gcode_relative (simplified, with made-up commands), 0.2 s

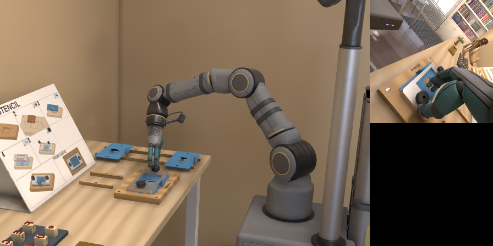R 487 -66 911, 0 0 -100, -10 100 0, 37, tips 13 14 104, 20 64 105, 5 64 105. Base. Camera -50 1587 1549, 25 -93 -28, -96 -27 4

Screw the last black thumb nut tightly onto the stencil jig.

G91 G1 X0.1 Y-0.4 Z-1.3 A-0.4 B-0.1 C23.7 S37.3
